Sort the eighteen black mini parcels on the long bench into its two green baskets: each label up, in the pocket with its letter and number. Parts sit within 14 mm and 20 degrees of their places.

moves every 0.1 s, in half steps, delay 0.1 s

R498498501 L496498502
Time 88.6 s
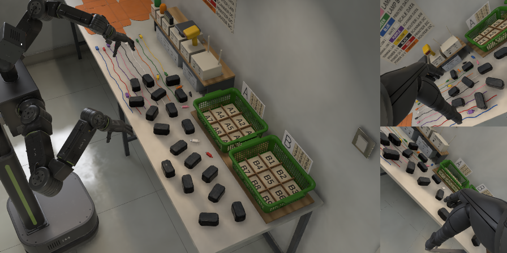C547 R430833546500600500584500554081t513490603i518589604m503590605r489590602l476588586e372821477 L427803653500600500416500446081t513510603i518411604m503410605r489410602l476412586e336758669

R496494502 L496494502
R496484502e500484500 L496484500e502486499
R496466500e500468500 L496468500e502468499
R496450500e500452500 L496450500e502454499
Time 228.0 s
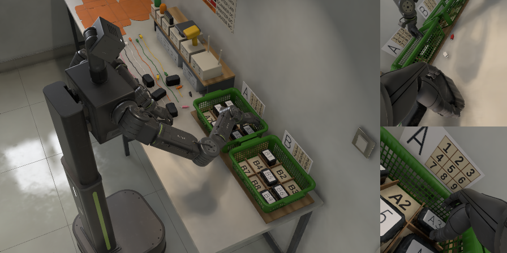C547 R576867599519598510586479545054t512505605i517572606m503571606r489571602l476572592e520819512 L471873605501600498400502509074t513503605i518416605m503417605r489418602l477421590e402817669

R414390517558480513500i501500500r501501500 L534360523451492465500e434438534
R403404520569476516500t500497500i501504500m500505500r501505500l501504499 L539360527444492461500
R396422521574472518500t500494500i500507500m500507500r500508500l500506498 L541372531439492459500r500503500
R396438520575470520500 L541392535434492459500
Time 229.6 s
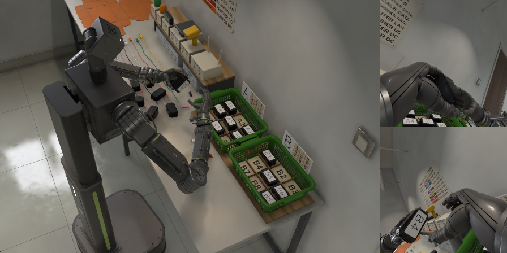C547 R511829607443502582571450551066t512500605i517579606m503578606r489579602l477580590e506830488 L492825626558502419429550450074t513503605i518416605m503417605r489418602l477421590e379828662

hold
hold
Lm501505501r501503500
Rt501502500i500499500m500498500r500498500l500499501
R497498499497500504500i500501500m501500500 L498498496504500494500
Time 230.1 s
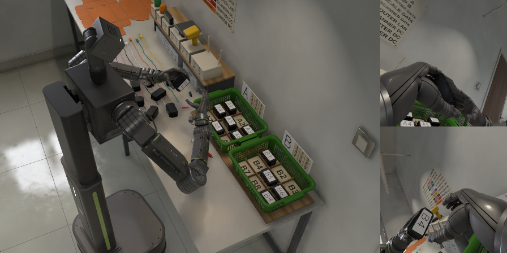C547 R510829607441500581570451551065t512500605i517579606m503578606r489579602l477580590e506830489 L493825626559500419430550449074t512503605i518416605m503417606r489418602l477421590e379828662

R496498500494500510500t501508500i500497500m501498499 L501500493509500487500
R494498501487500518500t500499500i501500500m500500499 L503502487516500478500
R493496504481500525500t500506500i500497500m500498500 L508504485521500471500
R493496504476500532500t500497500i500500499m500500501 L508504480527502461500
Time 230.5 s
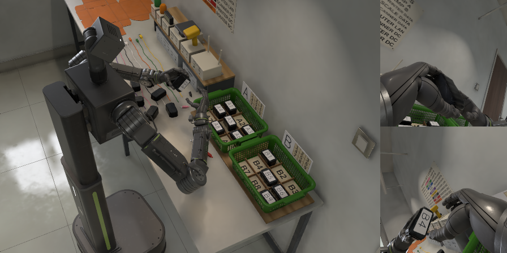C547 R509828607441500581574458553060t513504605i518577606m503577605r489577602l477579590e506830488 L493825625559500419434559453074t512503605i518416605m504417606r489418602l477421590e382831661

R491494505471500540500 L511504477533502454500
R488492504467500546500 L511506474535502451500
R487492505465500549500 L511504474535502451500
R487492505465500549500 L511506477533502454500
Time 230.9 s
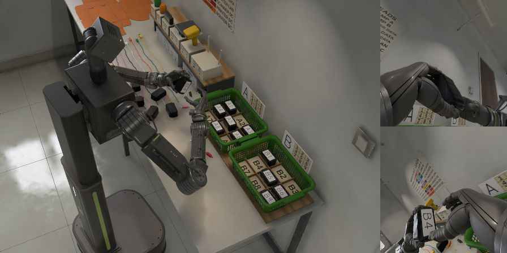C547 R508828608441500581580488558062t513503605i517577605m504577606r489577602l477579590e506828486 L495826621558500419454582467074t512503605i518416605m504417606r489418602l477421590e390835658

R486494507467500546500 L508504480527500461500
R482494514473500536500 L506502486520500469500
R477494521480500526500 L503502489514500479500
R475496526488500515500 L502500495510500488500t501481501r500504501
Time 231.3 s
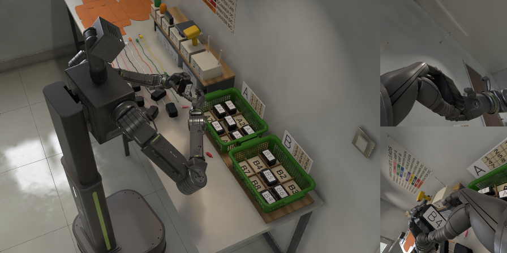C547 R506827610441500581579520557062t513502605i517577605m504577606r489577602l477579590e506830488 L497827618558500418474595482074t512503605i518416605m504417606r489418602l477421590e396836656

R478498527t500501500i500495501m500498500r500497500l500493501
R483500520t500507500i500490501m500492500r500491500l500488501 L499498498
R488498513t500511499i500487500m500488499r500488500l500485501 Lm500505500r500502500
Rt500510500i500489500m500488500r500488500l500487500
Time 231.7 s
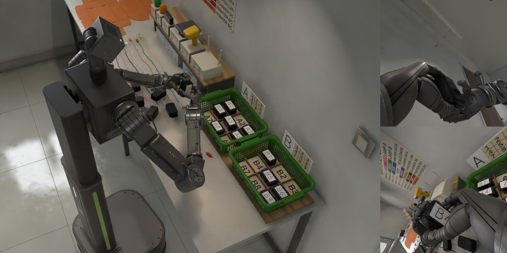C547 R502827614441500581578527556053t513506605i517570606m504572606r489572602l477569592e504834492 L497827618558501418477596485074t513503605i518417605m504417606r489419603l477421590e397836656

Rt500510500i500493500m500487500r500488500l500494500 Lt500486501i500507501m500504500l500501501
R498498496t500503500i500499500m500500499r500498500l501500500 Lt499495501i500502501m500501500r500501500l500500501
R500498496t500511499i500496499m500501499r500499500 L501500497t498501500i500499500m500499500r500499500
Rt500519497i500493498m500500498r500498499l500501500 Lt498501500m500498500r500498500l500499499
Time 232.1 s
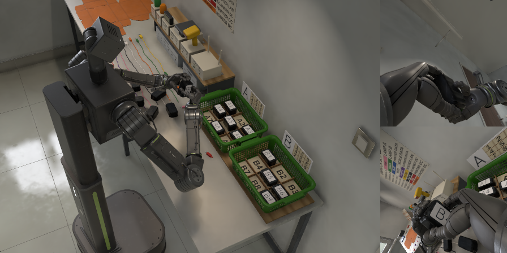C547 R502827615442500581578526556043t513509605i517565606m504565606r489564603l477563592e504834492 L497827618558501418477596485076t514504604i518415605m504417606r489419602l477420590e397836656

Rt501519497i500491499m500496499r501498499 Lt499501500i500499500m500498500r500497500l500497499
Rt501520497i500489499m500494499 Lt499502500i500499500m500497500r500497500l500496498
R498498496 L496498500t499506499i500496499m500494499r500494500l500493497
R507498487i500489498r500498500l501498500 L489498510t499509497i500494497m500492498r500491498l499491495
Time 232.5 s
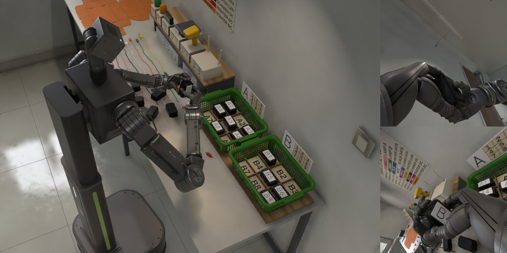C547 R502827614441500581578526556042t513512605i517566606m503566605r490566602l476564592e504834492 L498827617558501418477596485081t513508604i518411604m503414606r489415602l478420590e397837656

R519500475498500496500 L483500520502502499500t500508497i500493496m500494498l499491495
R538508460487502488500 L481510525513504504500t500504498i500496498
R559518452475504477500e538426456 L482522523530508510500i500498498r501498499
R581528443462506465500 L484534522544514516500t500499500i500499499
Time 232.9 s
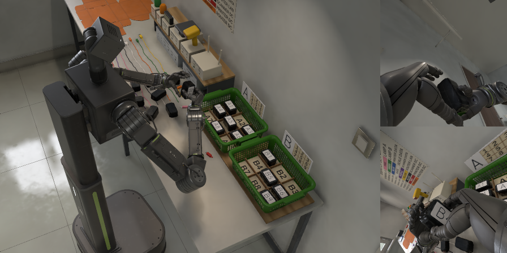C547 R507828610442506581580526555041t513511605i517565605m503566605r489566602l477564592e508827486 L495828621557505418476596489081t513515601i518409603m503407604r489407601l477412585e395833659

R597534435454508458500 L484540522555516519500t501499500
R609538427447508453500 L485546523560518521500
R613540422446508451500 L482550523564518524500t499500500l500498499
R616540419444506452500 L481552525566518524500t499500500
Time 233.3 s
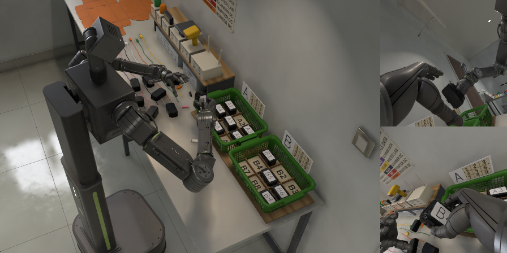C547 R525835598452542577587518545041t513511605i517565605m503566605r489565602l477563592e513811479 L493837624546537420466591523081t513514601i518411604m503407604r490406600l477411585e396822667

R615540417445504454500 L478552527566518524500l499498498
R613536413446500456500 L477552530566518524500l499498499
R614534410445498458500 L475554531566518524500
R614530410446498460500 L477554530566518524500
